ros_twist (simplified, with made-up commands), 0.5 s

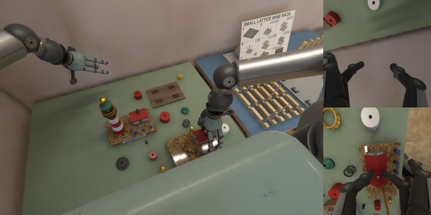R 301 -309 908, -7 -1 -100, -100 -2 7, 14, tips 0 -16 145, 23 78 145, 0 16 146, -23 78 145. L 763 116 1031, 51 -24 -83, 39 92 -2, 61, tips 0 40 145, 23 -98 133, 0 -39 147, -23 -96 135. Base. Head -21 57. Camera 120 -26 1532, 50 -19 -84, -36 -93 0

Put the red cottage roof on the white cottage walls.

right_twist: {linear: {x: 0.001, y: -0.002, z: 0.041}, angular: {x: 0.00, y: 0.00, z: -0.02}}
right_gripper: {position: 0.036}
right_thumb: {thumb_x: 0.000, thumb_y: -0.024, thumb_z: 0.001}
right_index: {index_x: 0.000, index_y: 0.028, index_z: -0.015}
right_middle: {middle_x: 0.000, middle_y: 0.023, middle_z: 0.001}
right_ring: {ring_x: 0.000, ring_y: 0.029, ring_z: -0.015}
left_twist: {linear: {x: 0.000, y: 0.000, z: 0.000}, angular: {x: 0.00, y: 0.00, z: 0.00}}
left_gripper: {position: 0.061}
left_thumb: {thumb_x: 0.000, thumb_y: 0.000, thumb_z: 0.000}
left_index: {index_x: 0.000, index_y: 0.000, index_z: 0.000}
left_middle: {middle_x: 0.000, middle_y: 0.000, middle_z: 0.000}
left_ring: {ring_x: 0.000, ring_y: 0.000, ring_z: 0.000}
cmd_vel: {linear: {x: 0.000, y: 0.000}, angular: {z: 0.000}}
head: {pan: 0.00, tilt: 0.00}
